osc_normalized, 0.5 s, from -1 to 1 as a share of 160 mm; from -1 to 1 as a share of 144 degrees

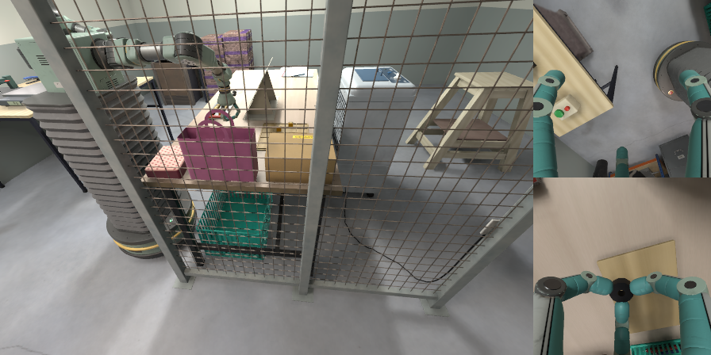R 202 -595 66, 0 1 -100, -68 -74 0, 22, tips 0 -20 132, 16 9 132, -16 9 132. L 467 413 270, 0 0 -100, 0 -100 0, 142, tips 0 82 147, 71 -41 147, -71 -41 147. Base. Camera -898 -1015 579, 76 16 -63, 17 -98 -5

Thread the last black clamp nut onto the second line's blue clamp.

[0.770, 0.531, 0.001, 0.002, 0.000, 0.275, 0.89, 0.000, 0.000, 0.000, 0.007, -0.009, 0.001, 0.000, 0.000, 0.000, 0.003, 0.000, -0.001, 0.000, 0.000, 0.000, -1.00, 0.000, 0.000, 0.000, 0.000, 0.000, 0.000, 0.000, 0.000, 0.000, 0.000, 0.000, 0.000]
